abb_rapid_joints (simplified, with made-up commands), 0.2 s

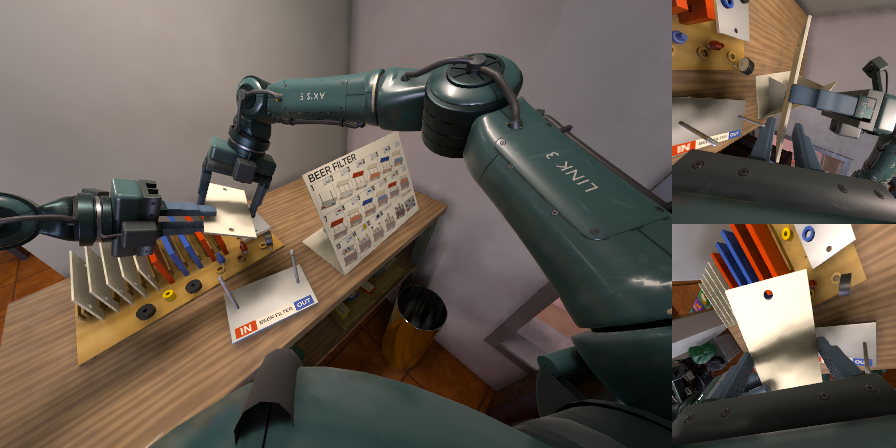R joints 107 1 -109 60 -41 64 35, 516 118 226, -11 49 -86, 18 -84 -51, 87. L joints 106 72 -109 122 -65 26 55, 461 147 239, 43 -76 -49, 10 -50 86, 25. Torso joints 418. Base. Camera 111 -18 502, 73 -16 -67, -21 -98 0
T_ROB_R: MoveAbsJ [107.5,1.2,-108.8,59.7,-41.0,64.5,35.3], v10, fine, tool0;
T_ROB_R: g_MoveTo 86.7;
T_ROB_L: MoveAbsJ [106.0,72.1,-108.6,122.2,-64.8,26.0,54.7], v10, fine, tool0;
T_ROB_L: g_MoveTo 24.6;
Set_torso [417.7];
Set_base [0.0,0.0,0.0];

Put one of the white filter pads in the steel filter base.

T_ROB_R: MoveAbsJ [107.4,1.1,-108.6,59.6,-41.1,65.2,34.2], v10, fine, tool0;
T_ROB_R: g_MoveTo 78.9;
T_ROB_L: MoveAbsJ [107.0,77.5,-106.1,123.4,-60.6,31.2,50.8], v150, fine, tool0;
Set_base [-0.1,0.0,0.0];
